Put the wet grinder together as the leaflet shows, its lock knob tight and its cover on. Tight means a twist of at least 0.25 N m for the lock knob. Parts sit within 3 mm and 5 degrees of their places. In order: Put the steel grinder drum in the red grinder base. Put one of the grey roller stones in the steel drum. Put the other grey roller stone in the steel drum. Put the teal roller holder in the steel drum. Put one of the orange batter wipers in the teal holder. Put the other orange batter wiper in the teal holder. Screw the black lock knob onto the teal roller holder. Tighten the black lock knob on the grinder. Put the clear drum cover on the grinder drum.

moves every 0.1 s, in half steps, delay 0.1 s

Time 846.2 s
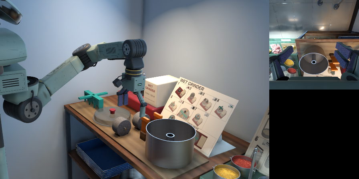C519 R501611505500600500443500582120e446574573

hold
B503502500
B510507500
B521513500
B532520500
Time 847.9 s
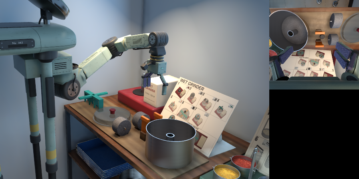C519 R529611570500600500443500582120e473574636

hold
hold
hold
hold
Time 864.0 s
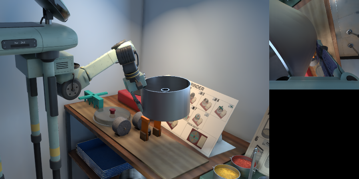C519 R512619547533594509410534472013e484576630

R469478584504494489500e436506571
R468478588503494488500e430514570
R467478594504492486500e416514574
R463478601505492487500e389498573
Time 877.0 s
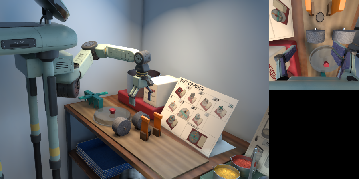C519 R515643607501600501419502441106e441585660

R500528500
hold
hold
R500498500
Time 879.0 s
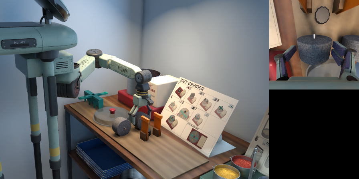C519 R515668605499600500420499440106e445597662

hold
R502498501501500498460
R502500501500500500460
R500500500500500500460
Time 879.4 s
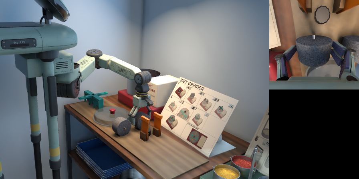C519 R515668605500600500420500440099e445597662

R500500500500500500460
R500498500500500500460
R500498500500500500490
R500498500500500500490
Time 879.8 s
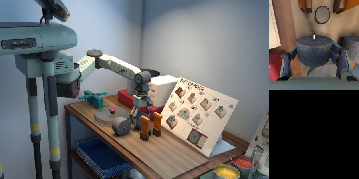C519 R515668605500600500420500440089e445597662

R500498500500500500490
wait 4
R500474500
R500446500
R500412500
R502388501
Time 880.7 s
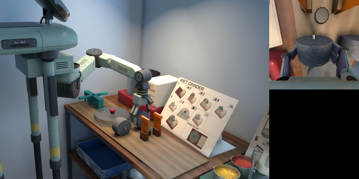C519 R515664605500600500420499440089e444594661

R504378509
R504384521
R505392535
R509396547500502500500
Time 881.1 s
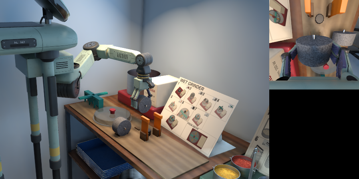C519 R515641607500600500420500441089e441584659

R511400556
R511404563
R512412573
R515426581
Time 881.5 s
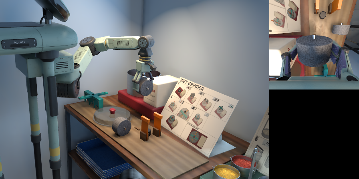C519 R518619620499600499419499441089e437577657

R517450596
R518470606
R518488611
R519494612
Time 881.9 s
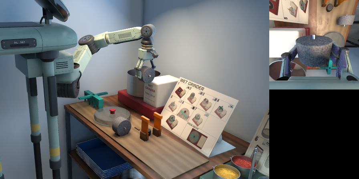C519 R520610638499600499419499441089e437576657

R521498613
R519496612501502498500
R519496612
R519496612
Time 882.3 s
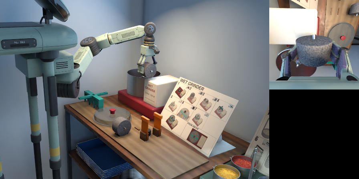C519 R524610661499600498419498442089e439579658

R520498607503500499500
R519500597
R513504575
R509508547
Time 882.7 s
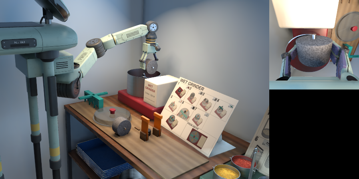C519 R528610683499600498418498442089e448580656

R504504521
R501498505
R500494500
hold
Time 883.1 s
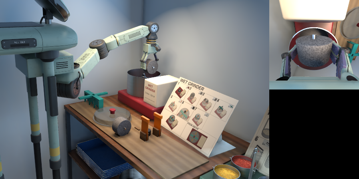C519 R529612690499600499418499442089e451581655

hold
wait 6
R499492497
hold
hold
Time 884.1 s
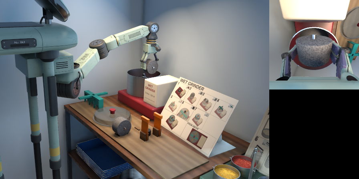C519 R529612690499600500418499442089e452581655

R498494499
hold
R498498499
R498516499
R498536499
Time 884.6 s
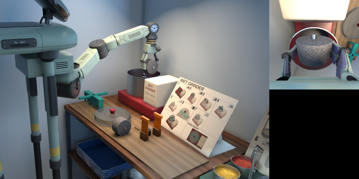C519 R529614690500600500418499442089e451582656

R498554499
R498564499
R498568499
R498566499
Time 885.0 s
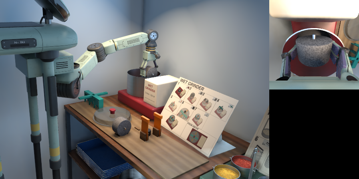C519 R529626690499600500418499442089e448587658

R498564499
R500562500
R500550500
R498536499
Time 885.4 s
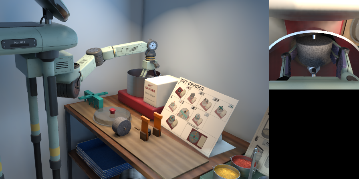C519 R529641690499600500418499442089e445594661

R498520499
R498516499500502500510
R500508500500502500508
hold
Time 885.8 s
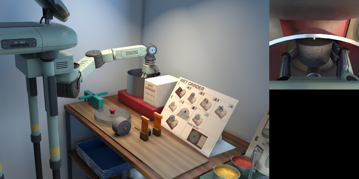C519 R529646690500600500418500443094e444598662

R500504500
hold
hold
hold
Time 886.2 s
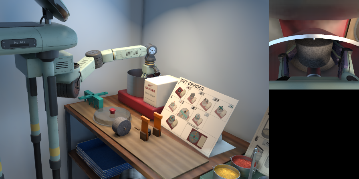C519 R529646690500600500418499443097e444598662

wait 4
R500476500
R500450500
R500420500
R500404500500500500509
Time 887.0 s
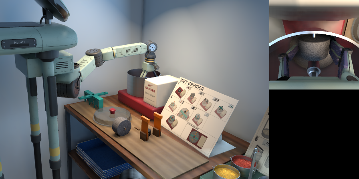C519 R529640690499600500418499443097e445595662

R499408497
R495420492
R489442468
R478462443
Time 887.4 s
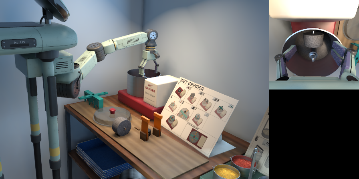C519 R528621688500600499418500443106e447586658

R468484420
R463494406500498500500
R463502399
R461504397
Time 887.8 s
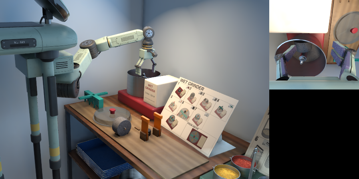C519 R522618671500600501418501442106e437583660

R460504395
R461502397
R462502396
R461504397497498501500
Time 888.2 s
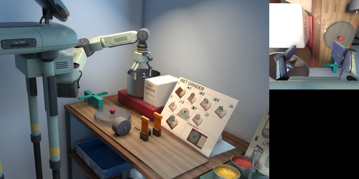C519 R513619647500600501418501442106e427581660

R461510397
R461516397
R462528400
R464538404
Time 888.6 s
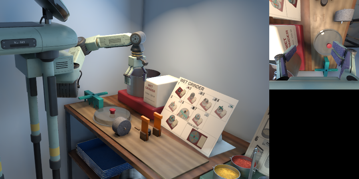C519 R506621629500600501419501441106e424580660

R464546404497498501500
R467548408
R465550407
R466550405
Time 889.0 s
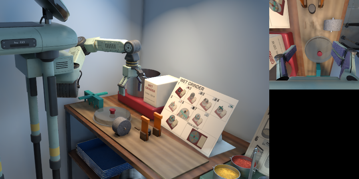C519 R499630609500600501420501441106e425579660

R467548408
R466550412e552518499
R470554421497498501500e562540505
R476556435e557536502
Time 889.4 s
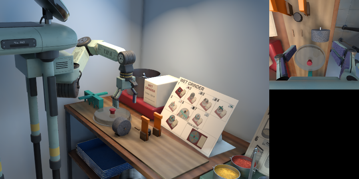C519 R492641590500600501420500441106e432579659

R487550464
R494540487
R498524499
hold
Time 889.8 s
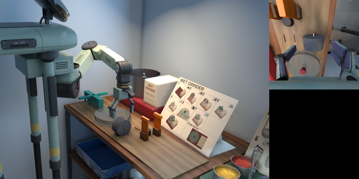C519 R490651584500600500420500440106e441585660

hold
hold
hold
R503522499
R505546499500502500500
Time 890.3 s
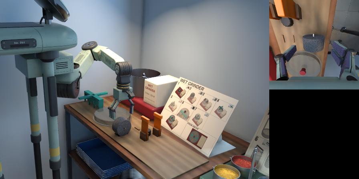C519 R490652584500600500420500440106e441586660

R503562499
R500564500
R500556500
R500546500
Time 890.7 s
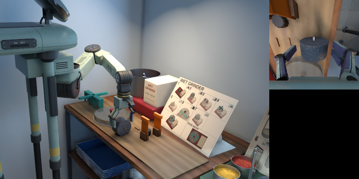C519 R491665584500600500419499441106e444591660

R500526500
hold
hold
R500498500501500498460
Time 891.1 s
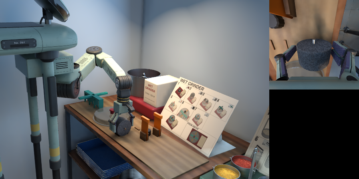C519 R491668584500600500419500441106e445592661

R500500500500500500460
R500500500500500500460
R500500500500500500460
R500500500500500500460
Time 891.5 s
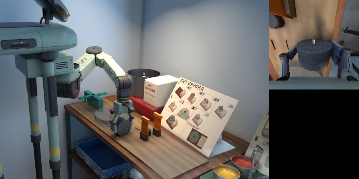C519 R491668584500600500420500441089e445592661

R500500500500500500490
R500500500500500500490
R500500500500500500490
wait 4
R500476500
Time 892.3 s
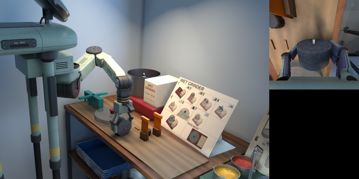C519 R491668584500600500420500441089e445592661

R500450500
R501424505
R503410514
R507416535
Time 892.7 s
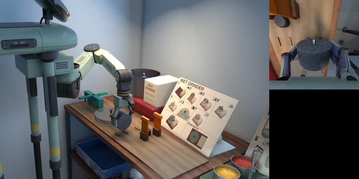C519 R491655585500600500419500441089e440586660

R511432556
R517440577
R518442590
R517444596
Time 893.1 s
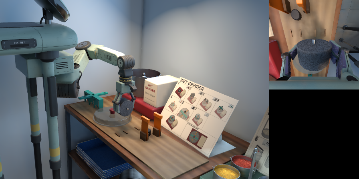C519 R493644597500600499419500441089e431586661

R518446599
R517446596502502501500
R519444597
R518446595
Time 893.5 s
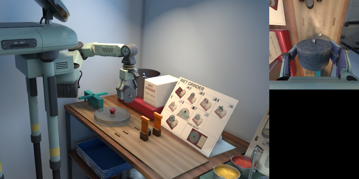C519 R496633617500600499419499442089e420587662

R518446595e478480494
R518444595e479462488
R519444597503500499500e488464488
R519444597e500478493
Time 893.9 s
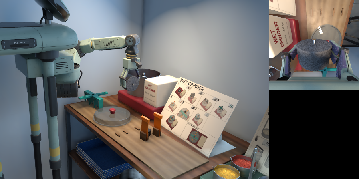C519 R500623637500600499419499442089e416584661

R519448597e509488496
R519456600e514490497
R519466605
R521478606503500499500
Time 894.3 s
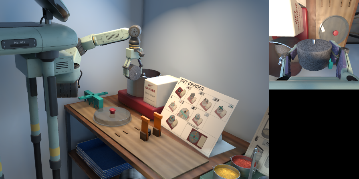C519 R504613661500600499419499442089e418581660

R521488606
R520494610
R522496611
R523494609
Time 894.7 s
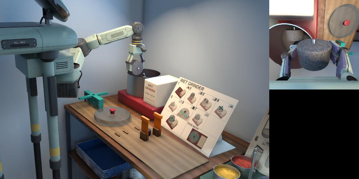C519 R507612680500600498419499442089e423582661

R523494609
R521494606503502499500
R519494597
R517494577
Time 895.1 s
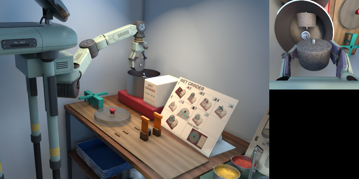C519 R511613703500600498418499443089e437582660

R513492552
R507492527
hold
R502492501504500500500
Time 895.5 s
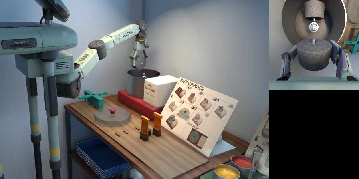C519 R513613713500600498418499443089e450582656

hold
hold
hold
hold
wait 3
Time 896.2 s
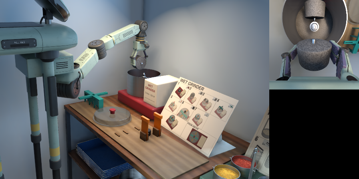C519 R513613713500600500418500443089e450582656

hold
R498492496
hold
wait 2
R498516499
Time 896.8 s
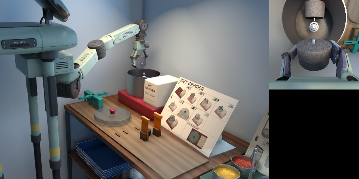C519 R513612713500600500418500443089e449582656

R498538499502500501500
R498558499
R498564499
R498564499
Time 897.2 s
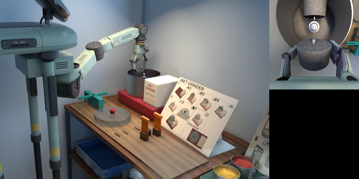C519 R513620712500600501418500443089e445586659

R498564499
R498566499
R500564500
R500548500
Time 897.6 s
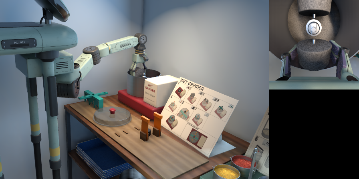C519 R513635712500600501418500443089e440593662

R499534497
R499520497
R498518499500500500510
R499510502500500500508
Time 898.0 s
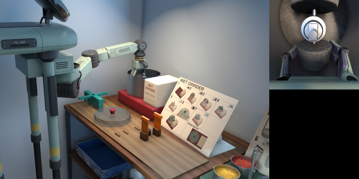C519 R513645712500600501418500443089e438598663

R498502499
hold
R500502500
hold
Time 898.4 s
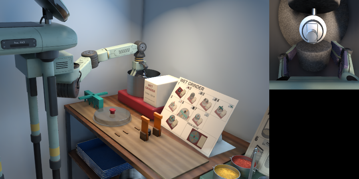C519 R513646712500600501418500443097e438599664

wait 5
R499500502
hold
hold
hold
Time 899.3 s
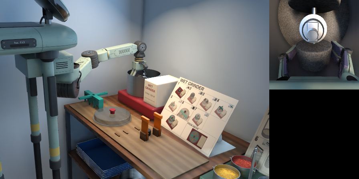C519 R513646713500600501418500443097e438599664

R500476500
R500448500
R500418500
R501406498500500500460
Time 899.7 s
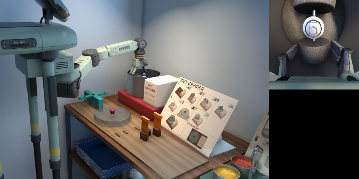C519 R513639713500600501418500443097e439596663

R501408498500500500460
R493426496500500500460
R467452489500500500460
R440470480
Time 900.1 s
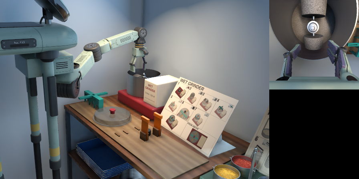C519 R512622712500600501418500443079e443587660

R416486473500498500500
R403496468
R393502464e374494499
R394504462e380484486
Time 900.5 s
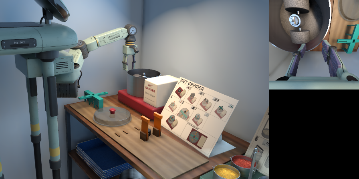C519 R494619706500600502419501442051e422585662

R396508463497498501500e386490481
R396516463e390504478
R402530465e398516476
R406544467
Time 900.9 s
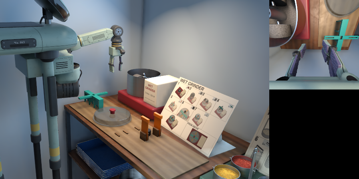C519 R473621698500600502419501441051e397584658

R411558470497498501500
R413568471
R421568472
R421568472
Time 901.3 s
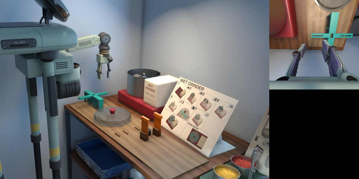C519 R454633692500600501420501441051e377590651

R421568472
R425564474497498501500
R442550479
R462534486
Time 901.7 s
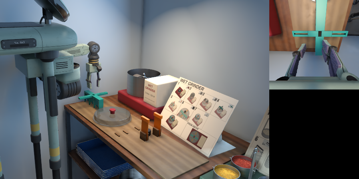C519 R437648685500600500420501440051e360600641

R481518493
R492506498
hold
hold
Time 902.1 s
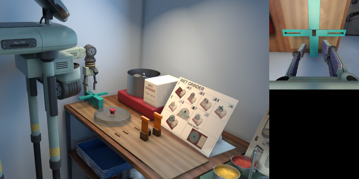C519 R435651685500600500420500440051e358601639

hold
R502518497
R503534495
R502540497
R501532498
